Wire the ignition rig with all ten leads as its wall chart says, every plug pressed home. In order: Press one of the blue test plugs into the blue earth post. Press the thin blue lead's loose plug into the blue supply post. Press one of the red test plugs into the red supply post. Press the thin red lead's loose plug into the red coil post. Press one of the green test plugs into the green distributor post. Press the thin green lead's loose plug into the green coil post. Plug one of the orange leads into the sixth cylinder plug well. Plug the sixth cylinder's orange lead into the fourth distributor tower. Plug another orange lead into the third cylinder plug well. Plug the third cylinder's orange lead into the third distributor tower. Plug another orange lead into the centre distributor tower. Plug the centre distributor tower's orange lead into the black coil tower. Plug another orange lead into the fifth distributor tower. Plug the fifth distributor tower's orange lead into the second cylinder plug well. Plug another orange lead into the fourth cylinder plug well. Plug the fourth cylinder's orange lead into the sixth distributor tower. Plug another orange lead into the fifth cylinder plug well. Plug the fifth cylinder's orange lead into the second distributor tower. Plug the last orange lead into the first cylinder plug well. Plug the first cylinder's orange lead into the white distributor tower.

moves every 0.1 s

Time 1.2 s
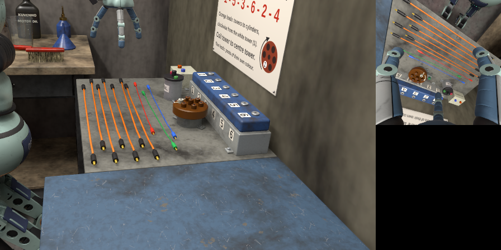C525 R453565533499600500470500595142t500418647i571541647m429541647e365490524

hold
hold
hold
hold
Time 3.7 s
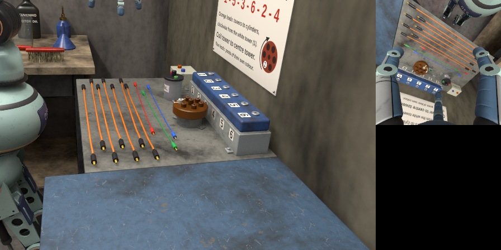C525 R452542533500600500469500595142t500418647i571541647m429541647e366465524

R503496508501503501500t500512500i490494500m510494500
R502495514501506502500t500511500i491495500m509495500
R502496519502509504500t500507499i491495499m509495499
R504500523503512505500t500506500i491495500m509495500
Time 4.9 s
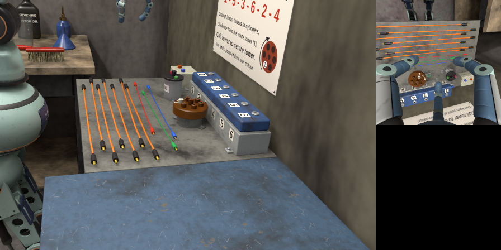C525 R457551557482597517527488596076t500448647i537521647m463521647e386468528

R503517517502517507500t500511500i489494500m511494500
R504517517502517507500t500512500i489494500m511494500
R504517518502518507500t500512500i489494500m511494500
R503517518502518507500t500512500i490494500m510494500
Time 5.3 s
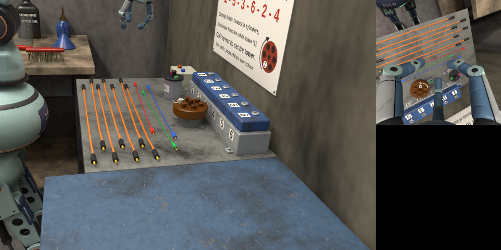C525 R458560566477594526556491582044t500463647i523513647m477513647e393470530

R503517517502517507500t500513500i495497500m505497500
R503517517501517507500t500513500i496498500m504498500
R503517517501518508500t500505499i496498498m504497498
R504517517501518508500t500510495i484491492m515491492
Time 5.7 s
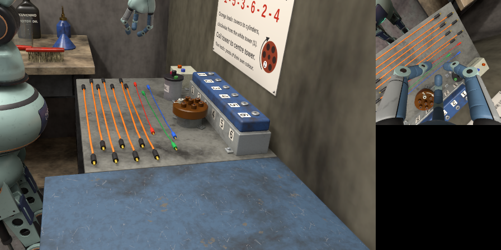C525 R459568574474590534577497564025t500477647i517510647m484510647e399472532

R503517517501517507500t500503499i496497498m504498498
R503517517501517507500t500511496i488493494m511494494
R503517517501517508500t500516493i484491489m516491489
R503517517501517508500t500498503i508505504m492504504
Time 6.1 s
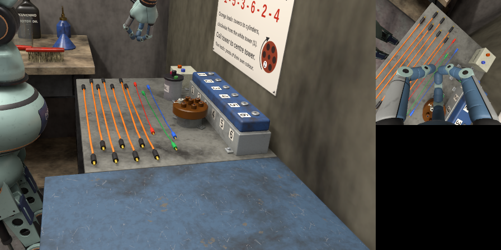C525 R461575582474587542590507542000t500489642i506502641m494502641e405475534

R503517517500518508500t500493505
R503517517500518508500
R503517517501517508500i505503502
R503516517501517508500
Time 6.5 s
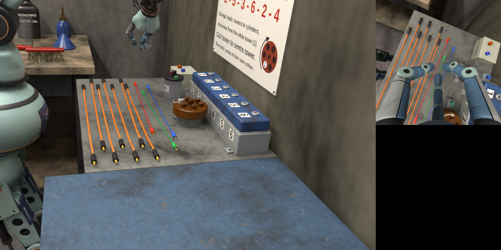C525 R462583590475583549597519517020t500482647i515509647m484508647e411478537

R503516517500517508500
R503516517500517509500
R502517517500517509500
R502517517500517508500
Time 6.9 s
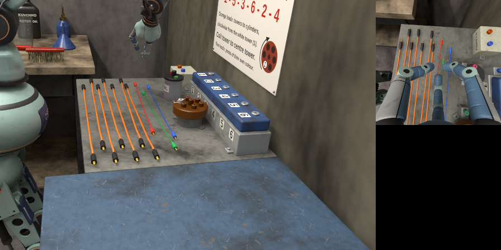C525 R464590598478580555594532492021t500482647i516509647m484509647e416482540

R502516516500517509500
R503516516499517509500
R503516517499516509500
R503516517499516510500
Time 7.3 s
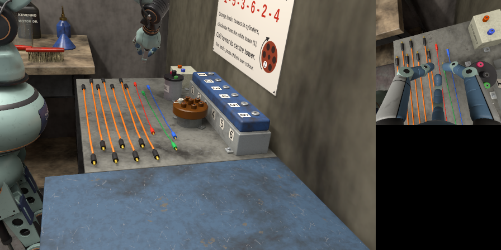C525 R465597605481578559584544468021t500482647i516509647m484509647e420486544

R503516516500516510500
R503516516499516510500
R502515516499516510500
R502516515499516510500
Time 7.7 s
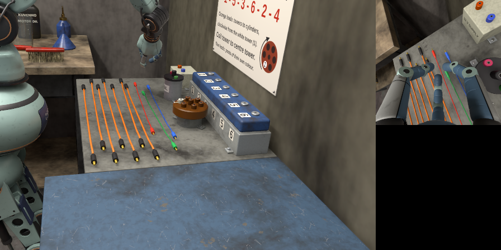C525 R466604612484576563566556449021t500482647i516509647m484509647e424491548

R502518515499516510500
R503520515499516511500
R502523514499515511500
R501527513499515511500
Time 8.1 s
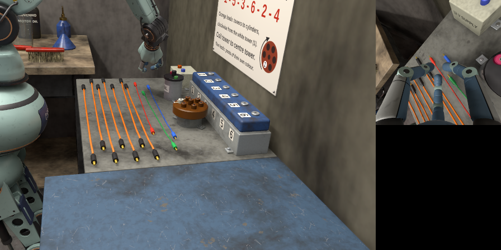C525 R467612618486575565545563436021t500482647i516509647m484509647e428497553

R501530513499516511500
R501531511499514509500
R500529508499511508500
R500524505499509506500
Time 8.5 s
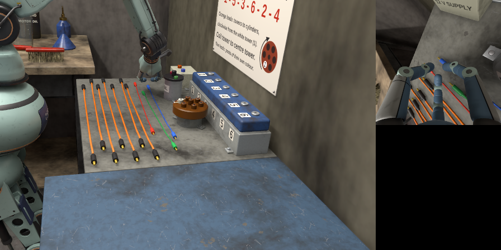C525 R467627624488574566518567428021t500482647i516509647m484509647e434506558

R500516503499506503500
R500509501500503501500
hold
hold
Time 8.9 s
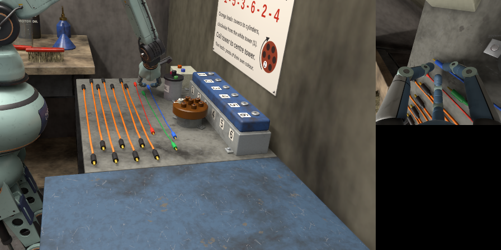C525 R468632624490574566511567427021t500482647i516509647m484509647e435509560

hold
hold
hold
R500502504
R500504507
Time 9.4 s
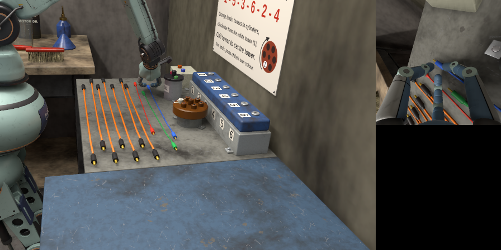C525 R468632626490574566511567427021t500482647i516509647m484509647e435510560

R500508508499499501500
R500510506
R500510504
R501508502
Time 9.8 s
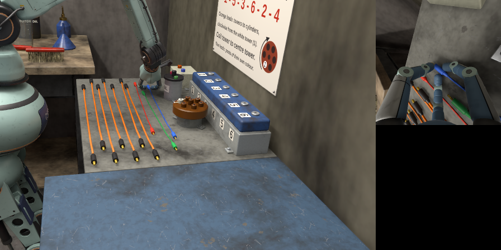C525 R468636628489575566511567426021t500482647i516509647m484509647e436513562

R500505500
R500504500i501502501
R500503501i501503501m500504501
Rt500506500i497501501m505502501
Rm505501501
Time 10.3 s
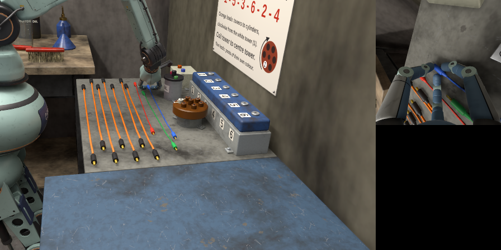C525 R468636627489575566511567426018t500483647i515506646m484506646e437514562

Rt500506500i496501501
Rt500501499i498502500m502502500
Rt500503498i496501499m505501498
Rt500506497i492498497m509498496
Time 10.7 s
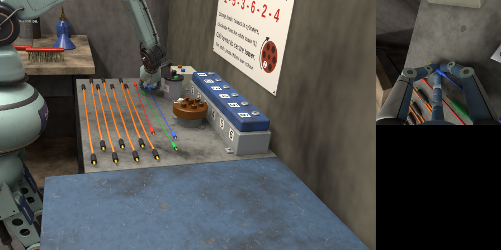C525 R468636628489575566511567426010t500488646i513505646m487504646e437514562

Rt500506497i492498496m509498496
hold
hold
hold
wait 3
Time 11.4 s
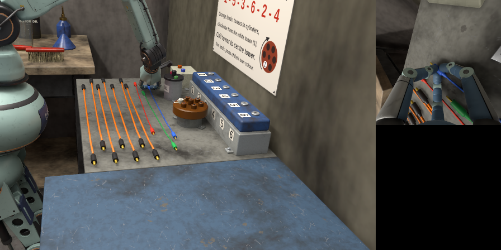C525 R468637628489575566511567426007t500490645i512504645m488504645e437514563

R500499500m509498496
R500495500
R500485500i492498497
R499477500t500503499
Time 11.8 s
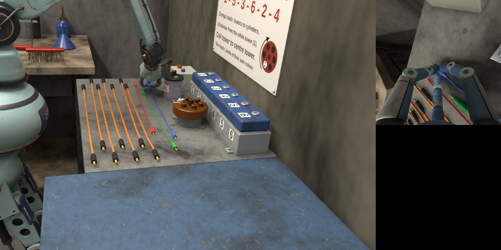C525 R468632628489575566511567426007t500491644i512505645m489504645e436512562

R499483500
Rt500502499
hold
hold
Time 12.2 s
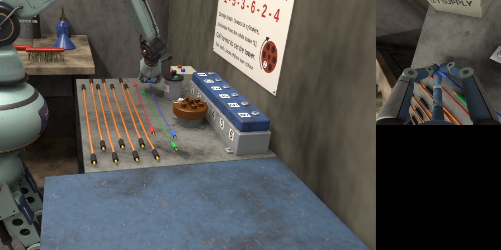C525 R468629628489575566511567426007t500491645i512505645m489504645e434509561

R500493500
R499484500498499499500
R497474500496499497500i491498496
R494466502494498496500
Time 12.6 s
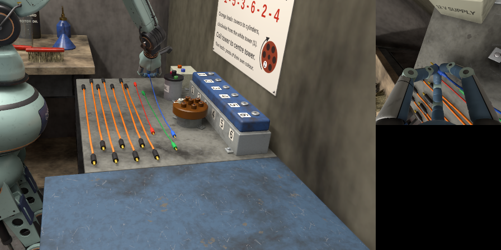C525 R467623628490577563513564424007t500491645i512505645m489504645e430503560

R486460503491497495500
R477460504488496493500
R468466506487496492500
R462476508486496492500m510498496
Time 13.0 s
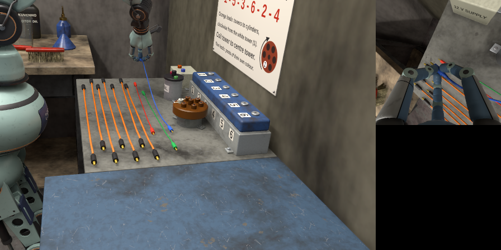C525 R456605630496588548525547415007t500491645i512505645m488504646e415489559

R464485507485495492500
R470489505484495491500
R484491502484495491500t500501500
R498491498484495491500
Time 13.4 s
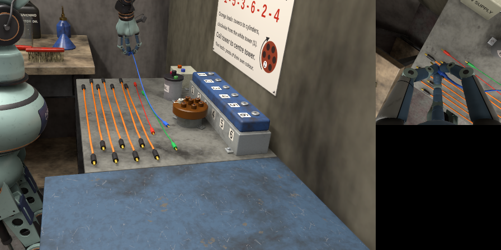C525 R446600631506596526536522410007t500491645i512505645m489504646e403483562

R515493493484495491500
R529494490485495490500t500502499
R537495490485496490500m510499495
R542496491485496491500
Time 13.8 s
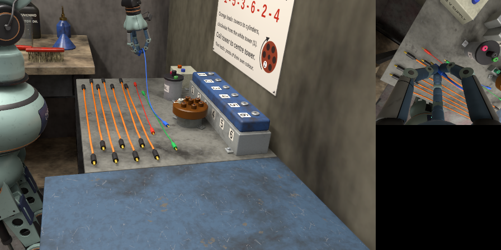C525 R459598627518598505544496410007t500491645i512505645m489504646e404485565

R544498494485495491500
R544501497485495491500
R545503501485495491500
R545504504485495490500
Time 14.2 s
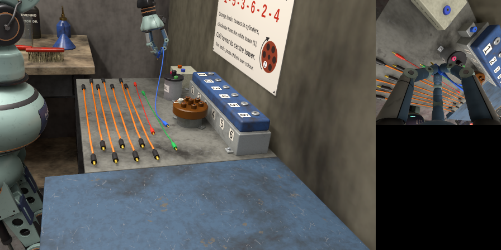C525 R476598625529595487548474416007t500491645i512505645m489505646e411495573

R544506507485496490500
R544508509486496491500
R546510508486495491500i491498495
R545512506486495491500
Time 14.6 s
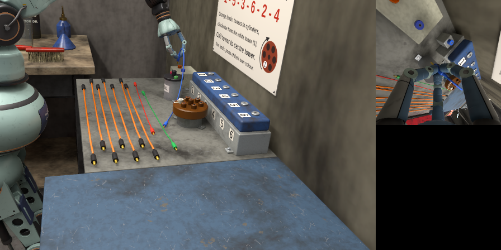C525 R499601628544584468548448429007t500491645i512505645m489505646e419513583

R546515501486495491500
R546517496487495492500t500501500i491498496
R539517492490496493500
R530516489493497495500
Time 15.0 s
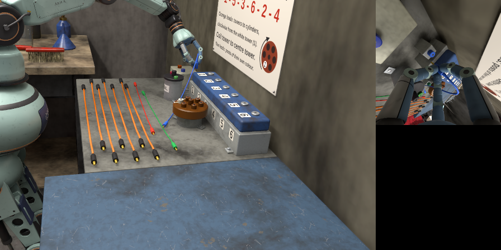C525 R517607625554572457545432442007t500491645i512505645m489504646e427535589

R519511490496498497500
R511507493498499498500
R505504497
hold
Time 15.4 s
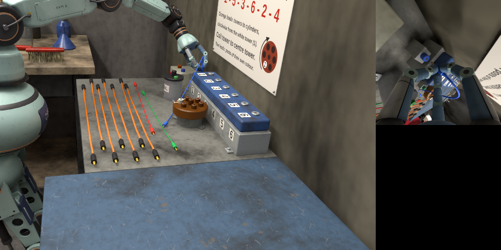C525 R521609623556570456544429445007t500491645i512505645m489504646e429541588

hold
hold
hold
R500503502499500502500
R499506504498500503500
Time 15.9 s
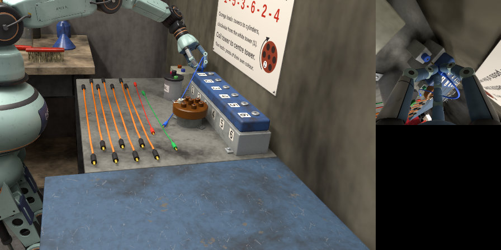C525 R521610623555571455546430445007t500491645i512505645m489504646e430543589

R499507504498500502500
R499506502
R500506500
R501505498
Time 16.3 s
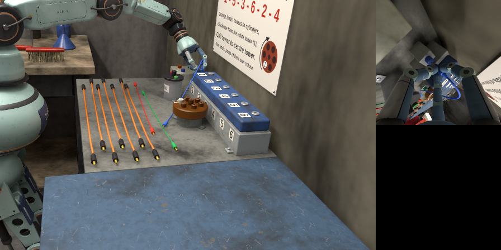C525 R521613624554571454547430446007t500491645i512505645m489504646e430549590

Rm511499495
R500502500
hold
Rm510498495
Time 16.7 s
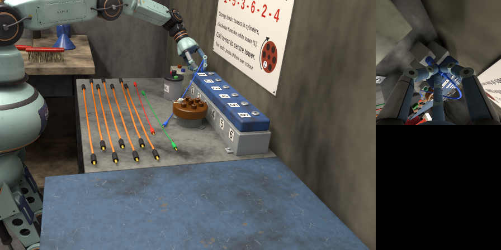C525 R521614624554570454546429446007t500491645i512505645m489505646e430549590

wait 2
R500502500
R499503501
hold
R500503500
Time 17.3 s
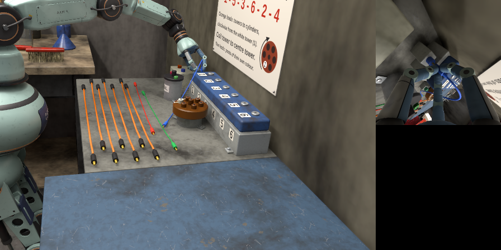C525 R521614624554570454546429447007t500492645i512506645m489505646e430549590

hold
Ri491498496
hold
hold
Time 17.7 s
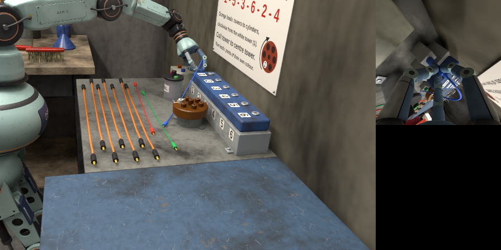C525 R521614624554570454546429447007t500492645i512506645m489506646e430549590

R501496500t500499500
R500488500t500502498i493496496m507496496
R499476499
R497466499500499500500
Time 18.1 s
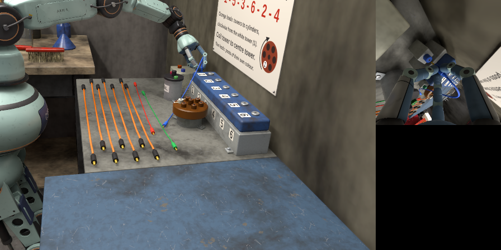C525 R521609624554570454547429447006t500492644i512505645m488504645e429545589

R493459498i493498497m508498496
R486457496500499501500m509499496
R471469492t500502499
R457484489500499500500
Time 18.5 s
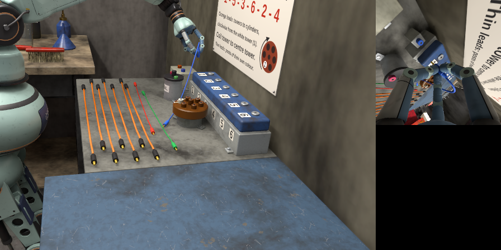C525 R516593623555571455548430447006t500492644i512505645m489504645e424524586

R451495487499499500500i492498497
R451500486499499501500
R456506484
R465512482500499501500
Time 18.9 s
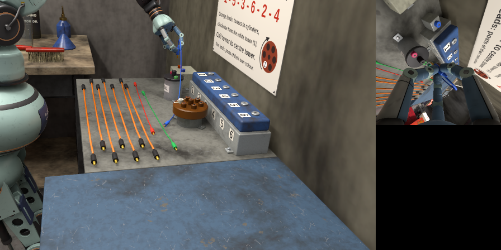C525 R493592616556570456549429449006t500492644i512505645m489504645e413504581

R487516481
R507516483
R513513487
R509508492500500501500
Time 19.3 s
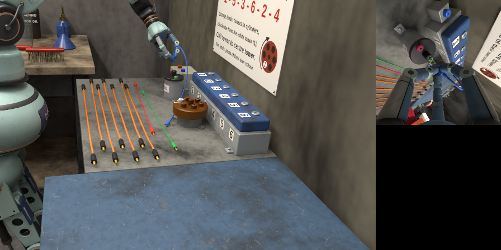C525 R491597610556571457550429449006t500492644i512505645m489504645e414502579

R503503497m509499496
hold
hold
R501500500t500501500
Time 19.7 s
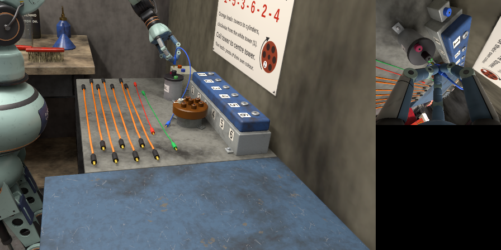C525 R493599608556571457550430449006t500492644i512505645m489505645e415503579

hold
Ri491498496
Rt500502499
hold
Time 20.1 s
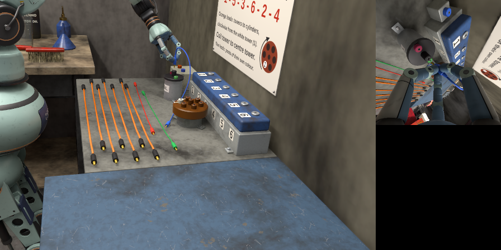C525 R493599608556571457550430449007t500492645i512505645m489505645e415503579

R500501500
R500503500499500498500
R500506500498500496500
R500506501t500501500
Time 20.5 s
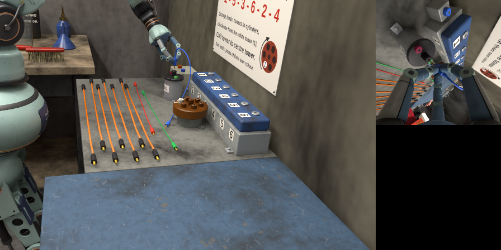C525 R493600608558569456548428450006t500492644i512505645m489505645e415504580

R499505501
R500505499500500499500
R500505498
R500504499
